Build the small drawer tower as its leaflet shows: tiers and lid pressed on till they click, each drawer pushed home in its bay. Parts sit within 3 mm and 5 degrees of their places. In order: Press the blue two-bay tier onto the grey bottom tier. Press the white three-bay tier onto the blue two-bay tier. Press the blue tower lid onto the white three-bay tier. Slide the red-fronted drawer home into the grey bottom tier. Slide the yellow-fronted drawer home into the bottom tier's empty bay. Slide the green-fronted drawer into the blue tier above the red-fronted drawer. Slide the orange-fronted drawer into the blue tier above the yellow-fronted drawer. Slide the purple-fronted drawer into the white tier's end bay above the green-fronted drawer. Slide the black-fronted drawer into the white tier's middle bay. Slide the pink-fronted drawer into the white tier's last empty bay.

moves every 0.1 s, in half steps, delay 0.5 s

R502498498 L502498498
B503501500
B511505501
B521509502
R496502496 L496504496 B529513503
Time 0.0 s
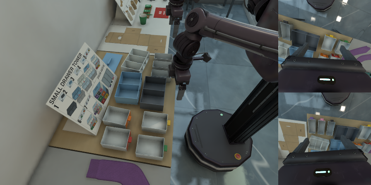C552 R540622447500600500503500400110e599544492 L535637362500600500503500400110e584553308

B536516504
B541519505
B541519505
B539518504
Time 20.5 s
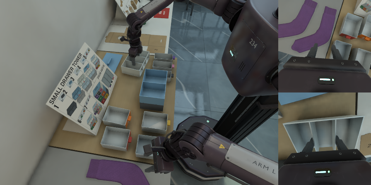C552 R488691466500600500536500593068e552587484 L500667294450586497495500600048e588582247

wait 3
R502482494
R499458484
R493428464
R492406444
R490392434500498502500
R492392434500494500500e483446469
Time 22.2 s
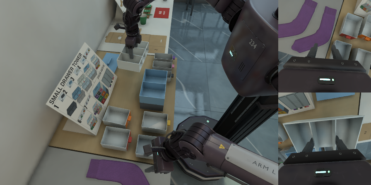C552 R489653438499600500527500596068e550566477 L500667294450587497495500600048e588582247

R553512414500494500500e470502457
R544512432498496500500e475504461
R528510457e483504473
R515508477
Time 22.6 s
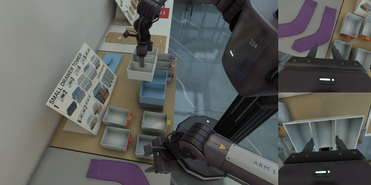C552 R504653415500600500521500598068e548562471 L500667294450587497495500600048e588582247

R508506492
hold
hold
hold
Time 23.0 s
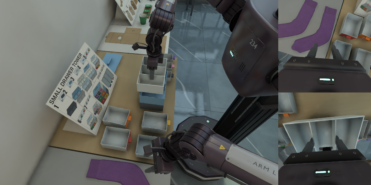C552 R513655400500600500519500598068e543562464 L500667294450586498495500600048e588582247

hold
hold
hold
hold
hold
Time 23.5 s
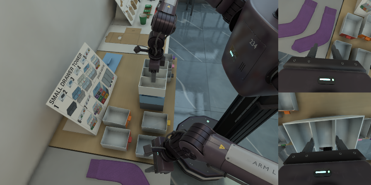C552 R514656398500600500518500598068e542563463 L500667294450586498495500600048e588582247

R504504502
R506512502
R506514502
R502512502
R502514502500498500500
R502516502
R502520502
R502526502
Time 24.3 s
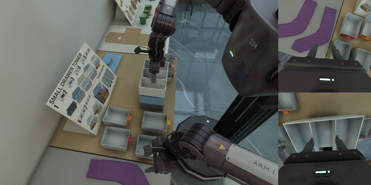C552 R515659398500600500519500598068e542564463 L500667294450586498495500600048e588582247

R502526502
hold
hold
hold
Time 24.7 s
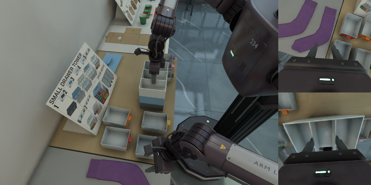C552 R515660398500600500518500598068e541565462 L501667294450586498495500600048e587582248

R502514502500500500522
R502502502
R502500502
hold
hold
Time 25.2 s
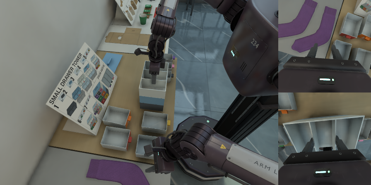C552 R515660398500600500518500598068e541565462 L501667294450586498495500600048e587582248

hold
R504498502
hold
hold
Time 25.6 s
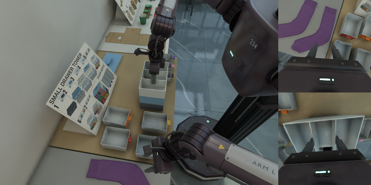C552 R514660398500600500518500598081e541565463 L500667294450587497495500600048e587582248

R502482502
R502466502500500500505
R496462508
R487466517500500502500e516468501
R461470541500500506500e524460507
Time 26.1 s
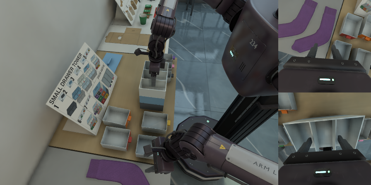C552 R515660398500600500518500598090e541565463 L500667294450586498495500600048e588582247

R436474564502500510500
R423478579503502514500
R419484585503504518500
R421504587505504524500
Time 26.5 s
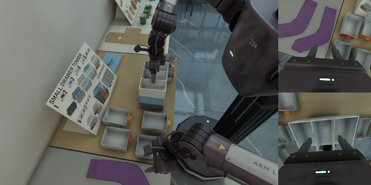C552 R514653399500600500518500598093e544560464 L500667294450586498495500600048e588582247

R425528587507504528500
R431548583505504526500
R433560577503502522500e497562532
R433564575505502518500e493580532
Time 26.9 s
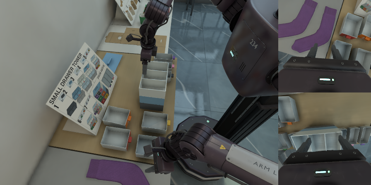C552 R499648413491600502519500598095e549557470 L500667294450586498495500600048e588582247

R433562575505502514500e489574518
R431560575502502512500e488550504
R429556573500502510500e484538493
R427552573502500510500e480550489
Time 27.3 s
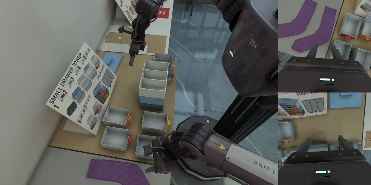C552 R482655432474596506522500598095e551566477 L500667294450586498495500600048e588582247

R427552573502500508500
R429550573502502508500
R430546569500500508500
R440538556500500506500
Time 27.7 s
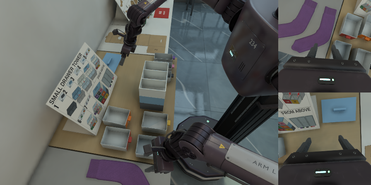C552 R466669449465593508524500597095e549578480 L500667294450586497495500600048e588582247

R454530544500500506500
R471522527
R487516515
R494506504
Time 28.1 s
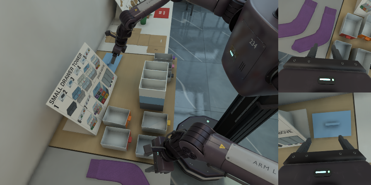C552 R450680465460591510524500597095e543588475 L500667294450586497495500600048e588582247

hold
R504500498
hold
hold
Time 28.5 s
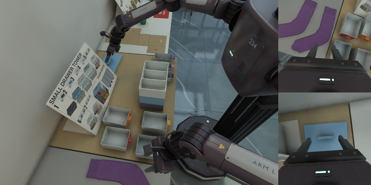C552 R440687474458590510524500597095e539594468 L500667294450587497495500600048e588582247

hold
R504498498
R504498496
hold
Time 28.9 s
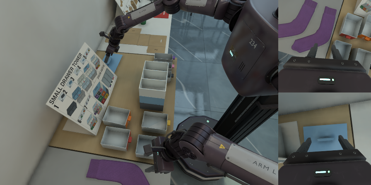C552 R440687475458590510524500597095e539595468 L500667294450586497495500600048e588582247

hold
hold
R508512502500502500500
R512526504502502500500
R510536502
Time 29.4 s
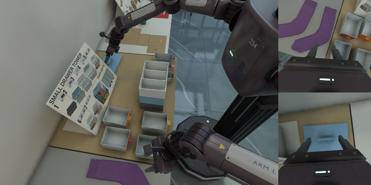C552 R440687474457590510524500597095e539595468 L500667294450586497495500600048e588582247

R506538500500500500460
R504530500500500500460
R504516500500500502460
R504504500
R504500500500500500460
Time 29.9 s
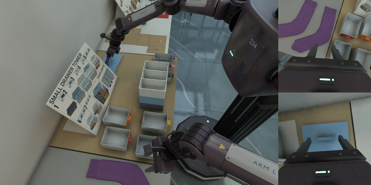C552 R441691475458590511525499597095e539597467 L500667294450586497495500600048e588582247

R502498500500500500460
R504498500500500500490
R504498500500500500490
R504498500500500500490
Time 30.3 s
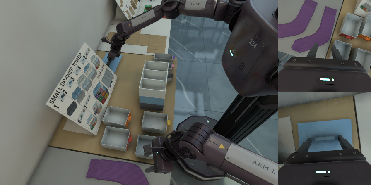C552 R441698475457590512525500597079e539601466 L500667294450587497495500600048e588582247

hold
hold
hold
hold
hold
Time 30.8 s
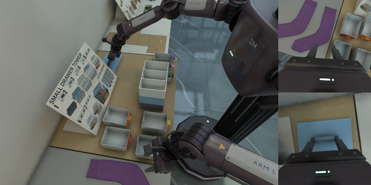C552 R441698474457590511525500597069e539601465 L500667294450586497495500600048e588582247

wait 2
R514484497
R530468495
R552444490
R573424483e553448578
R581412479
R579412477
R575410471
R569408463500498498500
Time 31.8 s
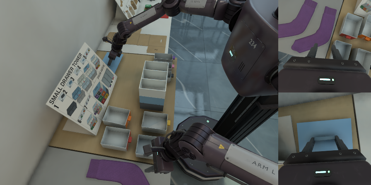C552 R445693474458590512525499597069e543594474 L500667294450587497495500600048e588582247

R562410454500496498500
R558412444
R555422430500498500500e506468498
R553432416500496500500e491462486
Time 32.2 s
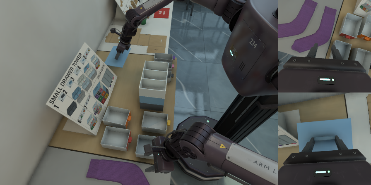C552 R462675469457590511525500597069e558584490 L501667294450586497495500600048e588582247

R553446406500496498500e479466479
R554460400e469470471
R556474396500496498500e465458461
R560484396e464440449
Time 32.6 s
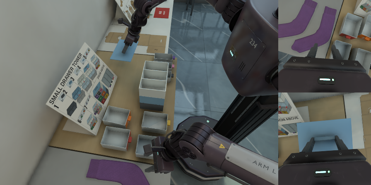C552 R475655458457590510523500597069e564578493 L500667294450587497495500600048e588582247

R564490400498498500500e466436439
R566496401498498500500e465438431
R569504405500498500500e463446423
R569508411500498500500e467452417
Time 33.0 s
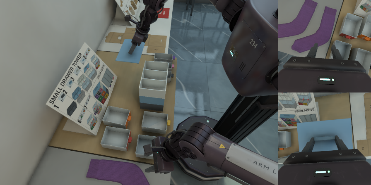C552 R487645437457590509521500598069e559570487 L500667294450586497495500600048e588582247

R559510428e475458423
R548510444e480472437
R535510465498498498500
R521508481
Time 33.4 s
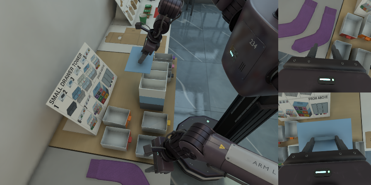C552 R501644415457590508519500598069e552557472 L500667294450586497495500600048e588582247

R510504494
hold
hold
hold
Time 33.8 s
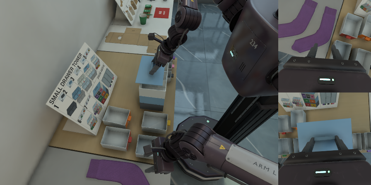C552 R513646400457590508518500598069e547550459 L500667294450586498495500600048e588582247

hold
hold
R500498504
R500500506
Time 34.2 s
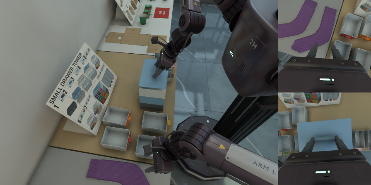C552 R514647398457590507517500599069e547550458 L500667294450586498495500600048e588582248

hold
hold
hold
hold
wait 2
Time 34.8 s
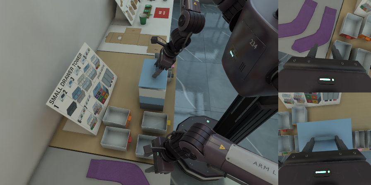C552 R514648398457590507517500599069e547551458 L500667294450586498495500600048e588582247

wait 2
R506500502502502502500
R508504504
R506506502
R504508504
R502510504
R502510502
R502512502
R500514502
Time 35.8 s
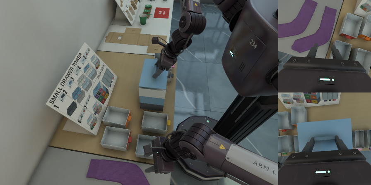C552 R515648398457590508518499598069e546551456 L500667294450586498495500600048e588582247

R498518502
R498524502
R498524504
hold
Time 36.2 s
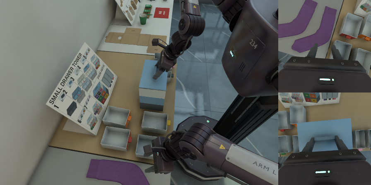C552 R515651398457590508518499598069e545552456 L500667294450586498495500600048e588582247

hold
hold
R500512502498500498522
R502502502
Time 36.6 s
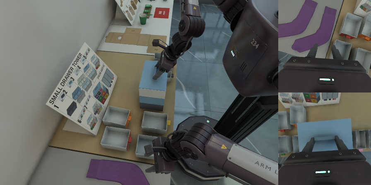C552 R515651398455589509518499598069e544552456 L501667294450586498495500600048e587582248

R502500502
R504500502
hold
R506496502500500500500
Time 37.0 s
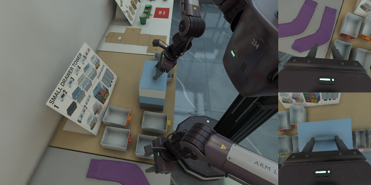C552 R515651398455589509518499598069e545552456 L501667294450586498495500600048e587582248

hold
hold
hold
R502496502 L502496502
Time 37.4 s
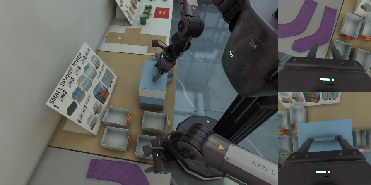C552 R515651398456590508518500598091e545552456 L500667294450587498495500600048e588582247

R502484502e500484498 L502484502e496488500
R504470502e500468496 L502468502e494472502
R504458502e500460500 L502456502e496460502
R502450502e502458504 L504448502e496458502
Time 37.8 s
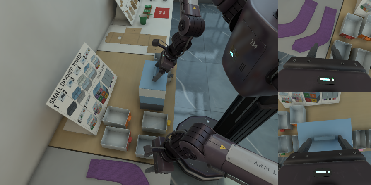C552 R515651398456590508518500598091e545552456 L500667294450586498495500600048e588582247

R502452502e500460502 L502452502e496458502
R502456502e498462500 L502456502e494458502
R502460502e498462500 L500460502e494458502
R502462502e498462498 L502460502e494460502
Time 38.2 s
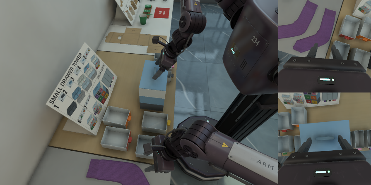C552 R515645398456590508518500598091e545546456 L500661294450586498495500600048e588577247

R502462502e498462498 L502460502e494460502
R502462502e498462500 L502460502e494460502
R502460502e498464500 L502460502e494460502
R502462502e498464500 L502462502e494460502
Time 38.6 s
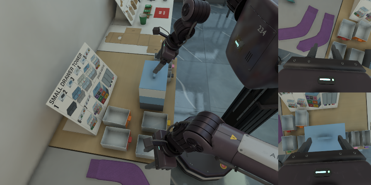C552 R515635398456590508518500598091e546537456 L500651294450586498495500600048e588568247

R502472502e494468496 L502470502e492462502
R502486504e494482496 L502484502e492476502
hold
R502500502
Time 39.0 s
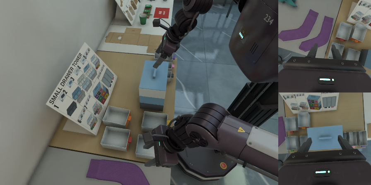C552 R515626398456590508518500598091e546528456 L500642294450586498495500600048e588559247

hold
hold
hold
B494501496
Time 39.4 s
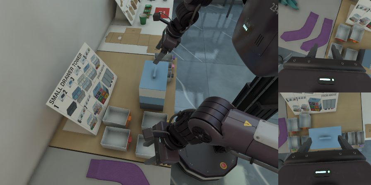C552 R515622398456590508518500598091e545523456 L500638294450587497495500600048e588554247

B482502486
B467504475
L514492503 B455506466
B446508460
B443509458
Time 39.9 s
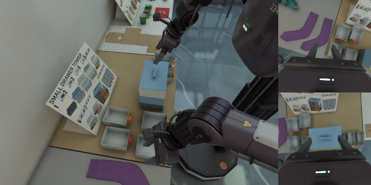C552 R515623399456590509518500598091e546523456 L500638294450587498495500600048e588554247

B445509459
B452507463
B463505470
B476504480
